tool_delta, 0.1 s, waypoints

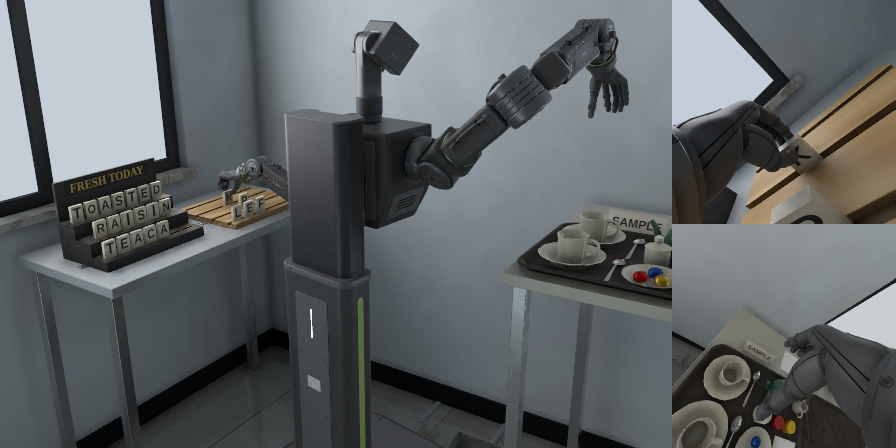R 603 293 1634, 0 100 0, 71 0 71, 81, tips 13 -10 103, 18 89 104, 3 90 105, -11 90 102, -24 88 86. L -391 665 2351, -38 88 28, 72 47 -52, 12, tips 13 -26 104, 20 -51 106, 6 -51 106, -8 -34 55, -18 -33 50. Base. Camera 713, -1 32 95, 100 3 0

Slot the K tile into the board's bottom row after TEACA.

R500500500 L500505508500500500491t500496500i500507499m500506499r500500499l500500500 B500500500
